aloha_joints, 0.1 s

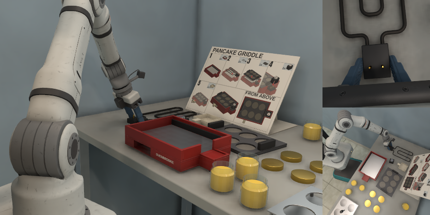R joints -30 36 96 -34 33 71, 643 261 19, 43 -10 -90, -24 -97 0, 50. Torso joints 353. Base. Camera -349 -590 414, 78 58 -26, 60 -80 2
[-0.527, 0.634, 1.683, -0.596, 0.569, 1.239, 0.45, 0.353, 0.000, 0.000, 0.000]

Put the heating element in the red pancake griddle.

[-0.529, 0.609, 1.679, -0.574, 0.593, 1.213, 0.33, 0.353, 0.000, 0.000, 0.000]
